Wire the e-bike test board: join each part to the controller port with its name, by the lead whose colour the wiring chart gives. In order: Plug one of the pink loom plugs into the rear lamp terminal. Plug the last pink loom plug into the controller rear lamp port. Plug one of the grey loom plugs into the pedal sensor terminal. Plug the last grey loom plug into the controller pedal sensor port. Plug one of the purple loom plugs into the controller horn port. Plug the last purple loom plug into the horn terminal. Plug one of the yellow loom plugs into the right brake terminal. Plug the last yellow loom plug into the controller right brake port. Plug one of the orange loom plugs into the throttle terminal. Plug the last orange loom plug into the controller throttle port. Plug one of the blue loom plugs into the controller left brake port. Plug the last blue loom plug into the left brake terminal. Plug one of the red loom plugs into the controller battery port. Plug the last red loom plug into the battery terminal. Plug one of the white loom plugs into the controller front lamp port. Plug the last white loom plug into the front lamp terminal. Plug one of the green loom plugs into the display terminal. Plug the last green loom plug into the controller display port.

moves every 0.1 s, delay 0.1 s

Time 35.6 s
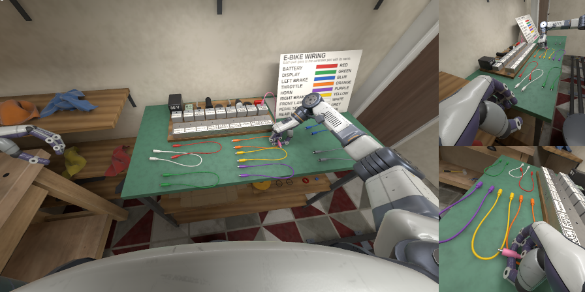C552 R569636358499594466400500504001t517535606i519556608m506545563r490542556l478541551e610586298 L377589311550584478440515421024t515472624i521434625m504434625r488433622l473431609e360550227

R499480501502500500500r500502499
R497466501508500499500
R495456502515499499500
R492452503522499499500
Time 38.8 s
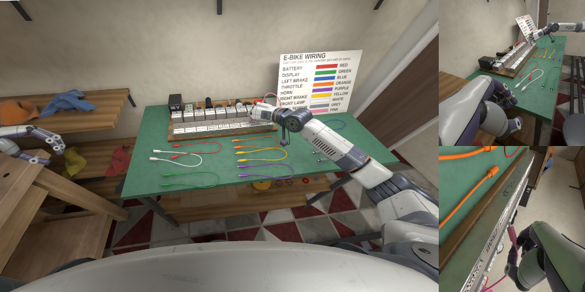C552 R543612391500544590400500500000t518541605i519550607m506545562r490544556l478542551e617594284 L377590311550584478440515421024t515472624i521434625m504434625r488433622l473431609e360550227

R509483495496500500500
R518486490492499500500
R529490485488499499500
R535497481485499499500
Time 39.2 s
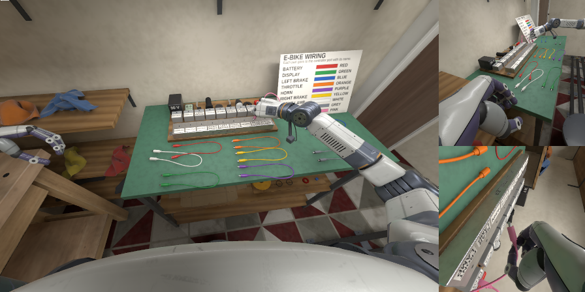C552 R549607387500551586400500500000t518541605i519550607m506545562r490544556l478542551e622588283 L377590311550584478440515421024t515472624i521434625m504434625r488433622l473431609e360550227

R539501480484499499500
R538503480484499500500t501510494i502490493
R537505480483498500500t502512493i503488492
R536508479482498500500t502514492i503487490
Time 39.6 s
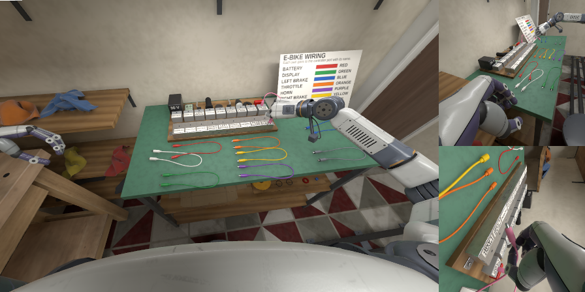C552 R564608379499568573400501498000t518541605i519550607m506545563r490544556l478542551e629580277 L377590311550584478440515421024t515472624i521434625m504434625r488433622l473431609e360550227

R534510481482498500500t502516490i503485488
R522507488488499500500t503518488i504483486
R510503495t503518488
hold
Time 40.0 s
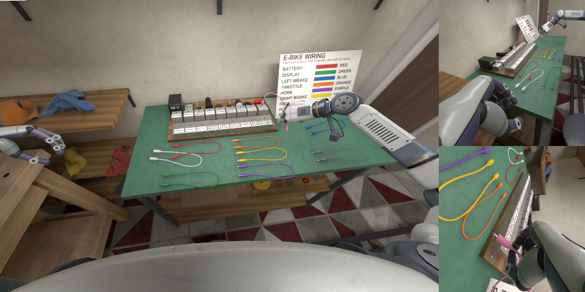C552 R573611373498579561400500496000t518541605i520550607m506545563r490544556l478542551e631577274 L377590311550584478440515421024t515472624i521434625m504434625r488433622l473431609e360550227

hold
hold
hold
hold
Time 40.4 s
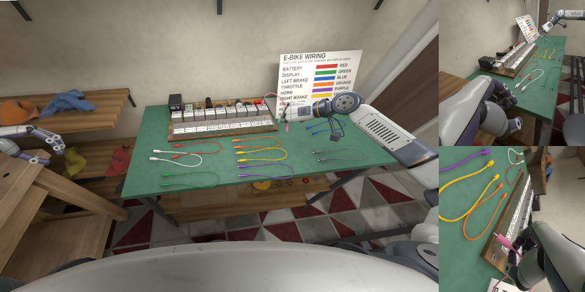C552 R573611373498579561400501496000t518541605i520550607m506545563r490544556l478542551e631577274 L377590311550584478440515421024t515472624i521434625m504434625r488433622l473431609e360550227

hold
hold
hold
hold
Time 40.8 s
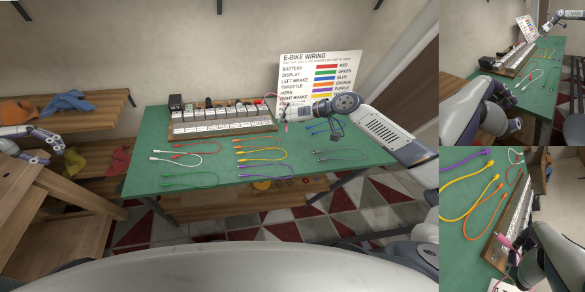C552 R573611373498579561400501496000t518541605i520550607m506545563r490544556l478542551e631577274 L377590311550584478440515422024t515472624i521434625m504434625r488433622l473431609e360550227

hold
hold
hold
hold
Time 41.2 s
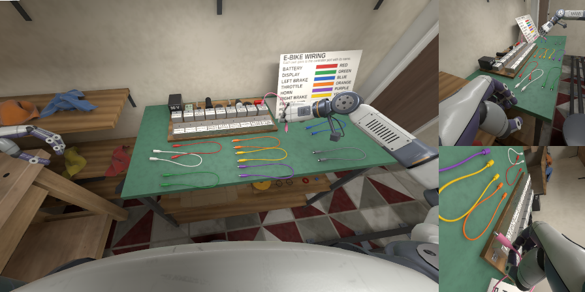C552 R573611373498579561400501496000t518541605i520550607m506545563r490544556l478542551e631577274 L377590311550584478440515422024t515472624i521434625m504434625r488433622l473431609e360550227

R502501498498500500500
R504503497495501500500
R508505495491502500500
R510508493489502501500
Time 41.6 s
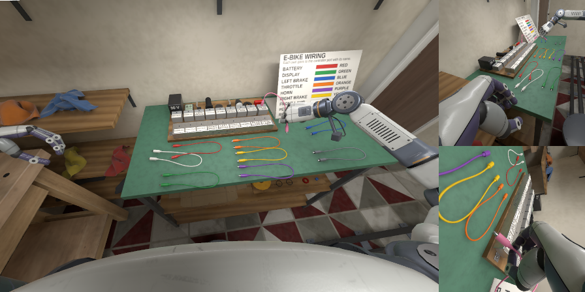C552 R575613372499583556400500497000t518541605i520550607m506545563r490544556l478542551e631577275 L377590311550584478440515422024t515472624i521434625m504434625r488433622l473431609e360550228

R512509492486502501500
R513510491484503501500
R513511491484503500500
R514513490483503500500
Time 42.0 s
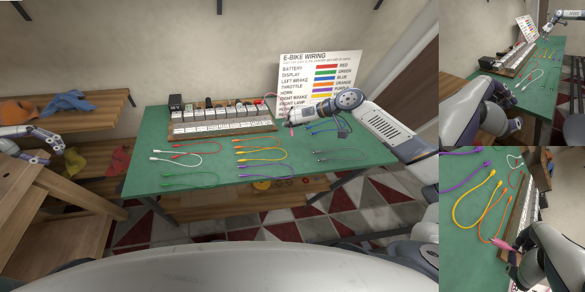C552 R579617368499592539400499501000t518541605i520550607m506545563r490544556l478542551e630577276 L377590311550584478440515422024t515472624i521434625m504434625r488433622l473431609e360550227

R514514490483503500500
R514515490483503500500
R512521491484503500500
R510525493485503500500
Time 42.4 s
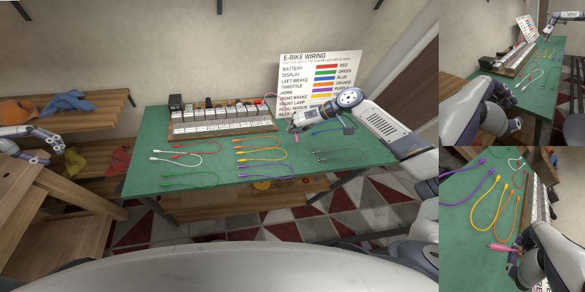C552 R585623363500598518400499505000t518541605i520550607m506545563r490544556l478542551e628578279 L377590311550584478440515422024t515472624i521434625m504434625r488433622l473431609e360550228

R506528496489502500500
R503526498493501500500
R501521499
R500515500498500500500
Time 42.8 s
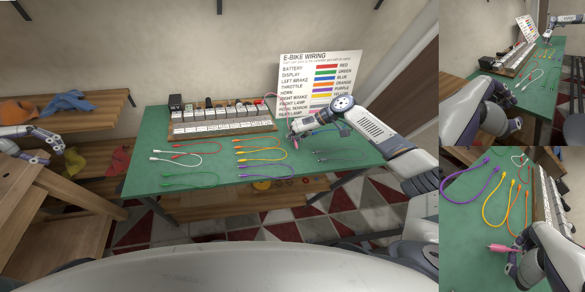C552 R586633362500600506400500507000t518541605i520550607m506545563r490544556l478542551e626581281 L377590311550584478440515421024t515472624i521434625m504434625r488433622l473431609e360550227

R500508500
hold
hold
hold
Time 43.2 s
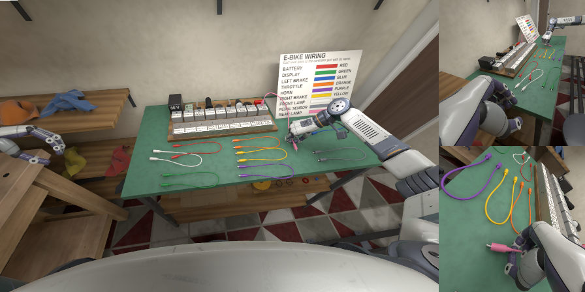C552 R586635362500600505400500507000t518541605i520550607m506545563r490544556l478542551e625582282 L377590311550584478440515421024t515472624i521434625m504434625r488433622l473431609e360550227

Rt502516490i503485488m500500501r500499501
Rt501505497i501497495m500498503r500498503l501498502
Rt500492500i499511499m500498509r500499505l501499505
Rt500486501i498516500m500499506r500498505l501498505
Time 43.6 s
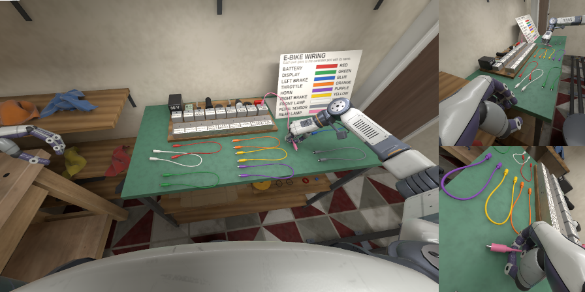C552 R586635362500600505400500507000t518541604i519553606m507543567r490542559l479541553e625582282 L377590311550584478440515421024t515472624i521434625m504434625r488433622l473431609e360550227

Rt499488501i497516501m500500504l500499503
Rt499493502i498511501m500501506r500500502l500500502
Rt500497501i499507500m499501507r500500502l500500502
Ri499503500r500500502
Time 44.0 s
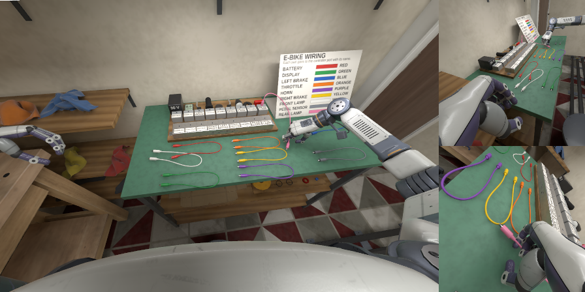C552 R586635362500600505400500507014t517528607i517571608m506544575r490541563l479540557e625582282 L377590311550584478440515421024t515472624i521434625m504434625r488433622l473431609e360550227

Rr500500502l500500502
Ri500498500m500500501r500500502l500500501
Ri500497500
Ri500497500m501500500r500499501l500499501
